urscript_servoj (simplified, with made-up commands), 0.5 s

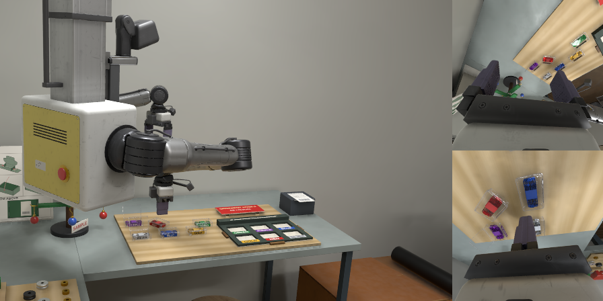R joints 83 8 -107 102 79 -74 -54, 408 54 863, 0 0 -100, -50 -87 0, 0. L joints 86 43 -72 87 87 -105 44, 586 271 1086, 0 0 -100, 0 -100 0, 94. Torso joints 327. Base. Camera -846 -1172 1493, 78 59 -22, 61 -79 7
right: servoj([1.4552, 0.1405, -1.8729, 1.7821, 1.3823, -1.2860, -0.9345])
right: rq_move(255)
left: servoj([1.5094, 0.7448, -1.2646, 1.5210, 1.5104, -1.8318, 0.7615])
left: rq_move(0)
set_torso([0.327])
set_base([0.000, 0.000, 0.0000])

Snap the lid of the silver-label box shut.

right: servoj([1.4139, -0.0763, -1.8437, 1.6713, 1.3824, -1.3311, -0.8296])
left: servoj([1.5081, 0.7445, -1.2649, 1.5212, 1.5100, -1.8307, 0.7621])
set_base([0.000, 0.000, -0.0001])
